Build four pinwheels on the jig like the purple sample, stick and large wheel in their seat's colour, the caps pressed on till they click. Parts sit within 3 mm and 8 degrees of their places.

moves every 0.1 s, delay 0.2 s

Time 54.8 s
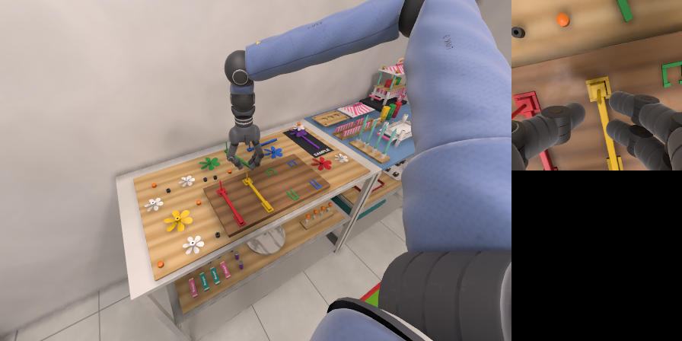C542 R489635406500600500597500525021t500477677i515521678m485521678e588511380 E472541

hold
R499498501500499500500
R497497505500498500500m500501500
R492501517500495500500
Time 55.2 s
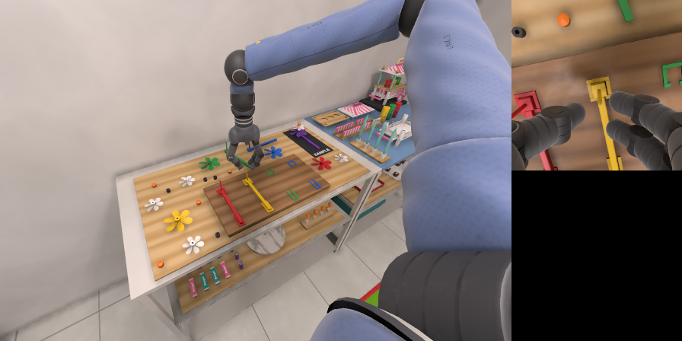C542 R489634406500600500597500525021t500477677i515521678m485521678e588511380 E472541

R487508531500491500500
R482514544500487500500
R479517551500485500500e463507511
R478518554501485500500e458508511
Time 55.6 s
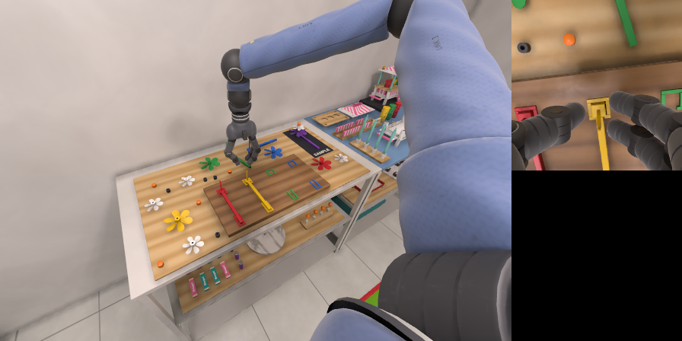C542 R485636416500600499594501535022t500477677i515521678m485522678e583511382 E472541

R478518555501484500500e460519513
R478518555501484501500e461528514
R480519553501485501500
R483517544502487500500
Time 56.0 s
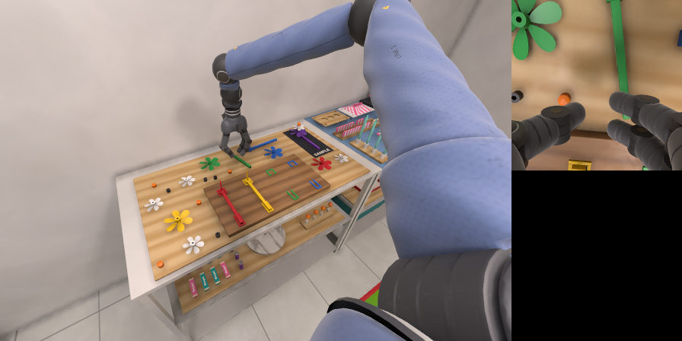C542 R477643439500600498583501555022t500477677i515521678m485522678e566516387 E472541

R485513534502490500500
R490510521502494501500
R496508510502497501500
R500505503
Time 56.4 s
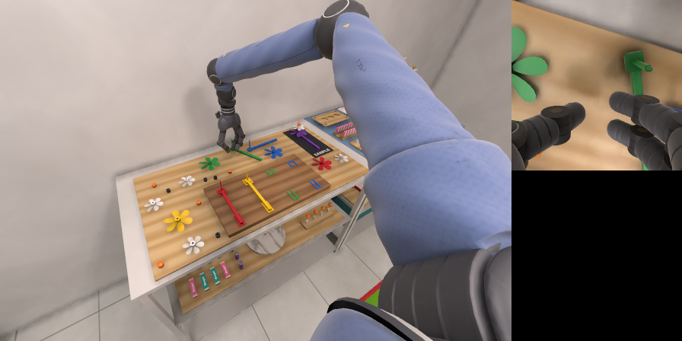C542 R470650457500600498573501569022t500477677i515521678m485522678e550524390 E472541

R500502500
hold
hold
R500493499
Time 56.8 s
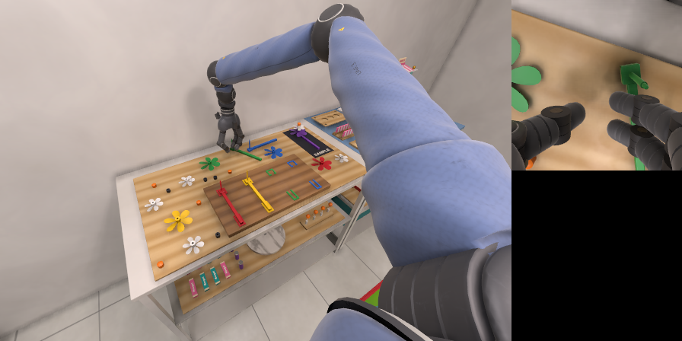C542 R470652459499600500572501570022t500477677i515521678m485522678e548526391 E472541

R501485500500499500500
R505476504500496500500
R510474508500492500500
R515482513500488500500
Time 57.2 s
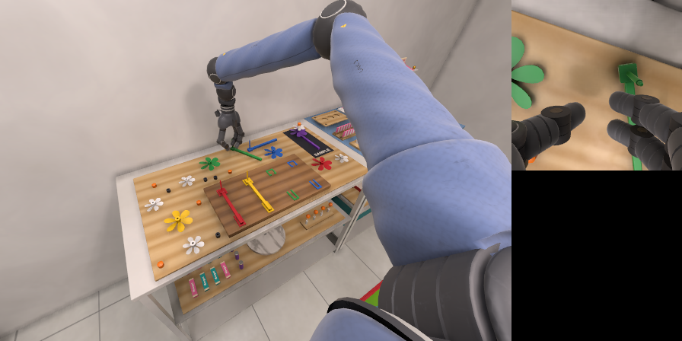C542 R470648459499600500571501571022t500477677i515521678m485522678e549524390 E472541

R517498515500487499500
R513515512500490499500
R507525507500493500500
R503524502
